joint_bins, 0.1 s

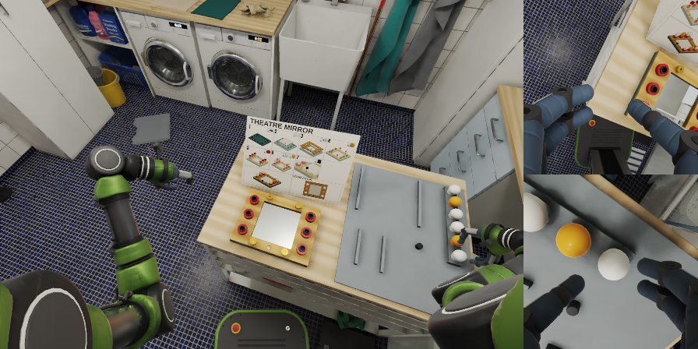R joints 67 28 56 40 -83 87, 356 -699 100, 0 0 -100, -94 -34 0, 50, tips 0 -34 145, 12 33 147, -12 33 147. L joints 21 5 115 59 -109 94, 510 249 287, 28 -19 -94, 5 -98 21, 32, tips 0 25 146, 12 -24 147, -12 -24 146. Torso joints 815. Base. Head 0 57. Camera 103 -2 967, 54 0 -84, 0 -100 0

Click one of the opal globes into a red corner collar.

128 129 122 128 131 125 100 128 128 128 128 128 128 128 128 128 128 128 128 128 128 128 64 128 128 128 128 128 128 128 128 128 128 128 128 128 128 128
